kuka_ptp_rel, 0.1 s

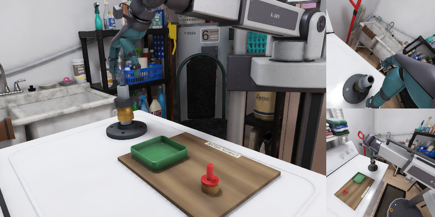R joints 45 98 150 -35 -90 76, 432 -529 183, 1 0 -100, -55 -83 -1, 93, tips 15 -10 122, 23 103 119, 6 105 123, -9 31 78, -19 32 71. Torso joints 702. Camera 1085 -270 287, -93 -21 -30, -21 98 -4

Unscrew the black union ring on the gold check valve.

PTP_REL {A1 -0.16, A2 -0.28, A3 9.0, A4 -0.61, A5 -1.75, A6 2.80}
